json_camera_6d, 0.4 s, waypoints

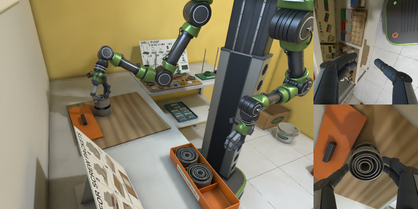R -306 -39 1112, -3 86 50, 41 -45 79, 72, tips 0 -45 145, 12 44 147, -12 45 147. L 370 213 993, -43 87 25, 75 19 63, 40, tips 0 29 145, 12 -28 147, -12 -28 147. Base. Camera 1450, 4 -86 -51
{"right": {"position": [-0.306, -0.039, 1.112], "rotation": [-0.911, -0.235, 0.339, 0.411, -0.448, 0.794], "gripper": 0.072, "thumb": [0.000, -0.045, 0.145], "index": [0.012, 0.044, 0.147], "middle": [-0.012, 0.045, 0.147]}, "left": {"position": [0.370, 0.213, 0.993], "rotation": [-0.499, -0.455, 0.737, 0.753, 0.192, 0.629], "gripper": 0.040, "thumb": [0.000, 0.029, 0.145], "index": [0.012, -0.028, 0.147], "middle": [-0.012, -0.028, 0.147]}, "base": [0.000, 0.000, 0.000]}

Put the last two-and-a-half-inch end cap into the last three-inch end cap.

{"right": {"position": [-0.307, -0.018, 1.126], "rotation": [-0.911, -0.241, 0.335, 0.410, -0.446, 0.796], "gripper": 0.058, "thumb": [0.000, -0.016, 0.139], "index": [0.012, 0.020, 0.143], "middle": [-0.012, 0.020, 0.143]}, "left": {"position": [0.370, 0.213, 0.993], "rotation": [-0.499, -0.455, 0.737, 0.753, 0.193, 0.629], "gripper": 0.039, "thumb": [0.000, 0.029, 0.145], "index": [0.012, -0.028, 0.147], "middle": [-0.012, -0.028, 0.147]}, "base": [0.000, 0.000, 0.000]}
